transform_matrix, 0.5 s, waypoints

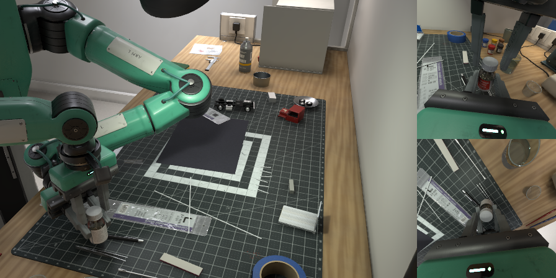R 544 182 874, 0 0 -100, 32 -95 0, 41. L 541 181 828, 92 26 -30, 27 -96 1, 35. Camera 1121 107 1388, -73 42 -54, 49 87 1
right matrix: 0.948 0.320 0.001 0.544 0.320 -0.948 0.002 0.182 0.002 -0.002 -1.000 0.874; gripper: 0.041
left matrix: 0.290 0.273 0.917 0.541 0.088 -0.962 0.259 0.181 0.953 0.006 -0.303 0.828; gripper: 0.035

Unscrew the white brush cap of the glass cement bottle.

right matrix: 0.722 -0.692 0.003 0.544 -0.692 -0.722 0.004 0.182 -0.001 -0.005 -1.000 0.873
left matrix: 0.290 0.277 0.916 0.541 0.088 -0.961 0.263 0.181 0.953 0.004 -0.303 0.829; gripper: 0.028
